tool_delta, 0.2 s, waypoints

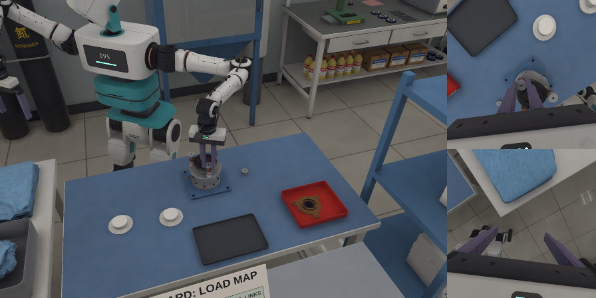R -878 842 1268, 0 100 0, -94 0 35, 128. L -58 924 1031, 0 100 0, -98 0 18, 25. Base. Camera 1068, 0 63 77, 100 0 0

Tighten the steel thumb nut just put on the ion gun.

R500500500 L501500501500500500511 B500500500
